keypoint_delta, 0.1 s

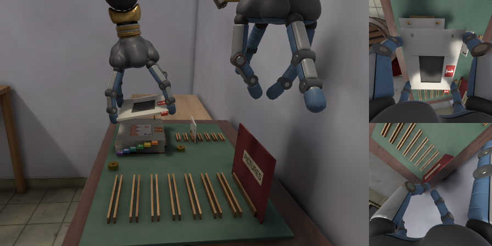R 145 94 456, -1 100 0, 99 1 13, 8, tips 0 -14 179, 141 0 162, 0 14 178, -145 0 158. L -105 206 710, 18 98 3, 60 -13 79, 186, tips 0 107 179, 96 -1 181, 2 -98 180, -101 2 180. Base. Camera 1217, 2 34 94, 100 -5 0

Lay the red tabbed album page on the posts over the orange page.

R500542508497500499506500500t500500500i504500497m500500500r499500500 L512528505459527484472482507t501489503i479508502m489522503r525490504 B500500500
